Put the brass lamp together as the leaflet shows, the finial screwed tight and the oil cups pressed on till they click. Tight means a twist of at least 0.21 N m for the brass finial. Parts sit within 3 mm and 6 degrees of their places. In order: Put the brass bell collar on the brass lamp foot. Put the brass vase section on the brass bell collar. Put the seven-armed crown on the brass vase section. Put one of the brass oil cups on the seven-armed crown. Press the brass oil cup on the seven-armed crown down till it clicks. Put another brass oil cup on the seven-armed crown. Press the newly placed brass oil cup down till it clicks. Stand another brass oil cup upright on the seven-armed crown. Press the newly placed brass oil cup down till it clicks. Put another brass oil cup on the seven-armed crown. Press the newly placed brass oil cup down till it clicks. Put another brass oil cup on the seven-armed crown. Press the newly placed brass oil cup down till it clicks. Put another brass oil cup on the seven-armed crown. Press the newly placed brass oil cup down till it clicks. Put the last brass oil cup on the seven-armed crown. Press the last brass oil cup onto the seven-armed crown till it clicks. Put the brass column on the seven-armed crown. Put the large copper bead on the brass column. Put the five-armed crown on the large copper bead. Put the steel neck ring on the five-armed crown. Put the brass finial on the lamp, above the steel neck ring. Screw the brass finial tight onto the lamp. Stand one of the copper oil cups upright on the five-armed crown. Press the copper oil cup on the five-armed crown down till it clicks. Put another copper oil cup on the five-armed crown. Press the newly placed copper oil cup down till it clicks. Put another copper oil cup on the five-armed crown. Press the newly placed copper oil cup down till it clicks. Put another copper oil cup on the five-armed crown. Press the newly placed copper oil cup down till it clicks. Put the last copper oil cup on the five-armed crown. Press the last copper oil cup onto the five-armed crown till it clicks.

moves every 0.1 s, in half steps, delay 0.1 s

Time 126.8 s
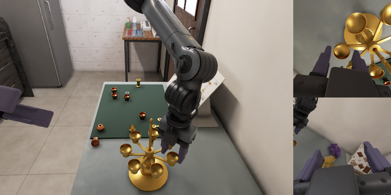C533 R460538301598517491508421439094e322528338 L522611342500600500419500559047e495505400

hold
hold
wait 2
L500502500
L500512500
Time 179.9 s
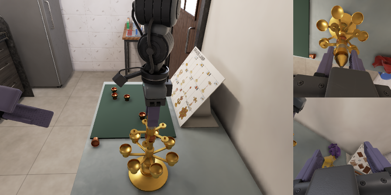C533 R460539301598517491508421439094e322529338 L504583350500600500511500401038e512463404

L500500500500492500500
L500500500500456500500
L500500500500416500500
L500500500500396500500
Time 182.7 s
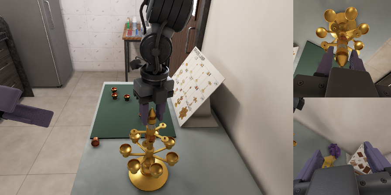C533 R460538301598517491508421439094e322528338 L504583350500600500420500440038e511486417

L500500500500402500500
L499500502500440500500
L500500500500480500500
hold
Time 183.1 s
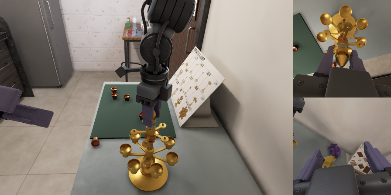C533 R460539301598517491508421439094e322528338 L504583350500600500456500410038e510489418

L501500498500500500478
hold
hold
hold
hold
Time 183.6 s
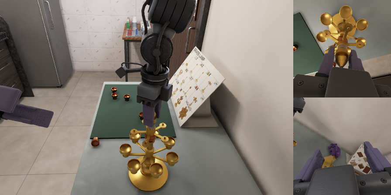C533 R460538301598517491508421439094e322528338 L504583350500600500456500410027e510489418

hold
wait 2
L498500499500546500500e505484494
L498500499500590500500
L498500499500604500500
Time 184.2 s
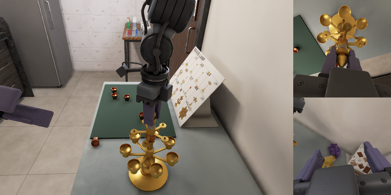C533 R460539301598517491508421439094e322529338 L504583350500600500436500424027e511487417

L500500500500604500500
L500500500500604500500e507470490
L500500500500604500500
L500500500500604500500
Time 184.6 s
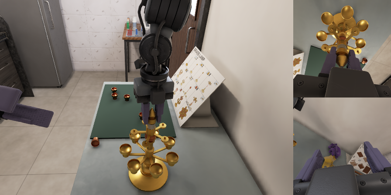C533 R460539301598517491508421439094e322529338 L504583350500600500400500493027e512481415

L500500500500604500500
L500498500500606500500e503468484
L502498501502606501500
L502498501502604501500
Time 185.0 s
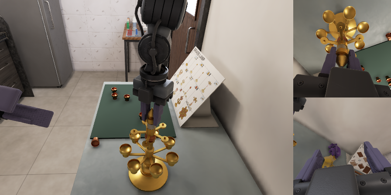C533 R460538301598517491508421439094e322528338 L504583350500600500427500568027e513475412

L502498501500604500500e501468485
L503498499500604500500
L503498499502604501500
L503498499500604500500e499484488
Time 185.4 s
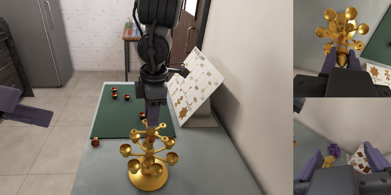C533 R460539301598517491508421439094e322528338 L504583350500600500498500600027e513468408

L503498499500604500500e499490493
L503498499500604500500e499496493
L503498499500604500500e500500500
L502498496500606500500e499498497
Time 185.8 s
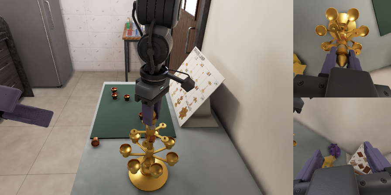C533 R460539301598517491508421439094e322528338 L504583351500600500577500563027e513467407

L502498496500606500500e499498497
L502498496500604500500e500504500
L502498496500604500500e500500500
L502498496500604500500e500500500
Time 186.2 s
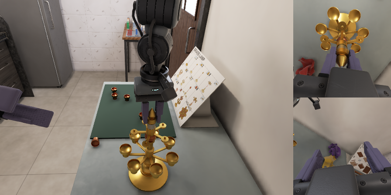C533 R460539301598517491508421439094e322529338 L504583351500600501600500498027e513467407

L499498497500604500500e499496497
L499498497500604500500e499496497
L499498497499606502500e501504503
L499498497502606501500
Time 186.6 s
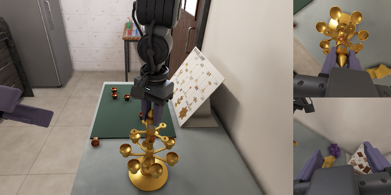C533 R460539301598517491508421439094e322528338 L504583351500600500567500426027e513467407

L499498497502598501500
L499498497499560502500
hold
hold
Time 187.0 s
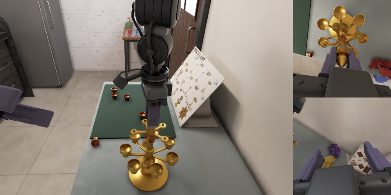C533 R460539301598517491508421439094e322528338 L504583350500600500517500401027e512464405

hold
L498498499500500500511
hold
hold
hold
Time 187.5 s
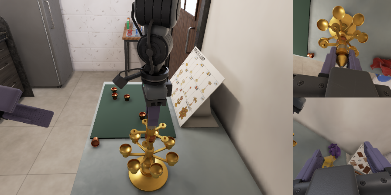C533 R460538301598517491508421439094e322528338 L504583350500600500516500401038e512464405

hold
hold
L500500500500476500500
L500500500500432500500
L500500500500404500500
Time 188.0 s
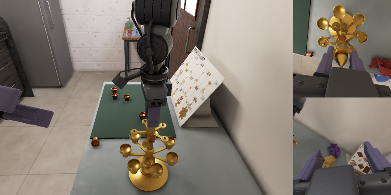C533 R460539301598517491508421439094e322528338 L504583350500600500531500405038e512466406

L500500500500396500500
L500500500500394500500
L502500501500396500500
L500500500500396500500
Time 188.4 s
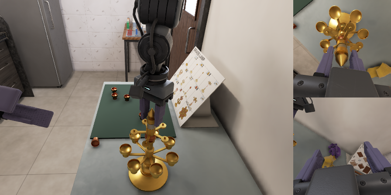C533 R460539301598517491508421439094e322528338 L504583350500600500590500456038e513473411

L500502500500396500500
L500502500501396498500
L500500500501394498500
L500500500500394500500
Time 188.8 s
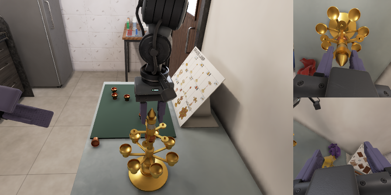C533 R460539301598517491508421439094e322528338 L504583350500600501594500535038e512480414

L500500500500396500500
L500500500500396500500
L500500500500396500500
L499500502501396498500e497512505
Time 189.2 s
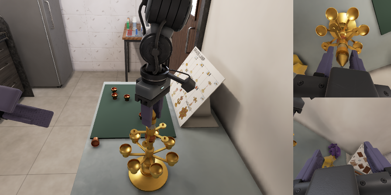C533 R460538301598517491508421439094e322528338 L504583350500600500539500592038e511486417

L500500500501396498500e500500500
L501500498500394500500e501498498
L500500500500394500500e500498500
L500500500500396500500e500500500
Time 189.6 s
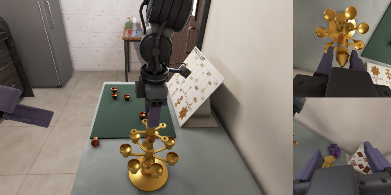C533 R460539301598517491508421439094e322529338 L504583350500600500460500592038e511486417

L500500500500396500500e500500500
L500500500501396498500e500500500
L500500500501396498500e500500500
L498500499500394500500e500500500
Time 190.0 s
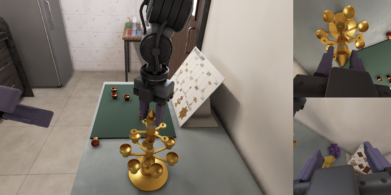C533 R460539301598517491508421439094e322529338 L504583350500600500406500535038e511486417

L500500500500394500500e500498500
L500500500500396500500e500500500
L500500500500396500500e500500500
L500500500500394500500
